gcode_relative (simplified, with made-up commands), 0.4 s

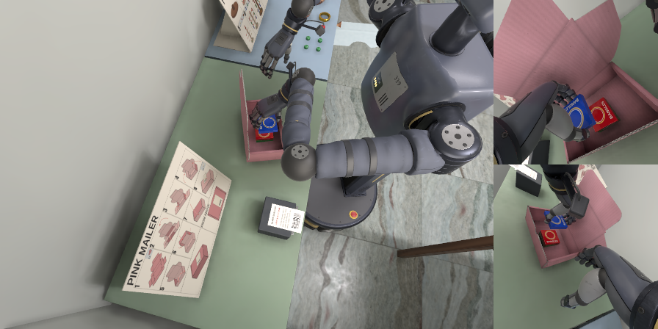R 380 -261 178, 0 0 -100, 74 67 0, 83, tips 15 -2 124, 21 96 125, 4 96 126, -13 96 121, -27 95 107. L 437 -61 125, -1 14 -99, -100 -4 0, 67, tips 15 -4 125, 21 -86 125, 4 -87 125, -13 -86 122, -27 -84 109. Base. Camera 546 470 973, -3 -38 -92, -100 6 1

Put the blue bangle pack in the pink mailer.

T1 G91 G1 X0.0 Y0.0 Z0.0 A0.0 B0.0 C0.0 S82.9
T2 G91 G1 X2.7 Y-14.4 Z-60.0 A0.0 B0.0 C0.0 S52.8
